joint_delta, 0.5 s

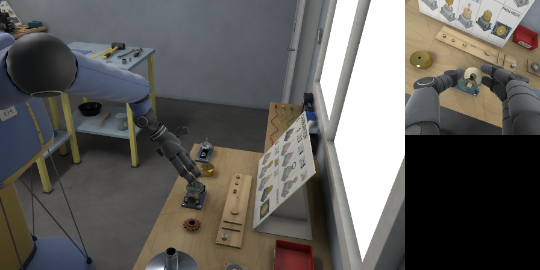R joints 117 20 -120 119 -64 -28 -100, 803 -29 123, 65 0 -76, 21 -96 17, 36, tips 0 -30 176, 15 26 177, -15 31 178. Torso joints 603. Base. Camera 943 -959 810, -11 86 -50, 99 14 2

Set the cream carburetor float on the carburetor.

R491483488501489470514485t500503499i500500500m500495499 B500500500
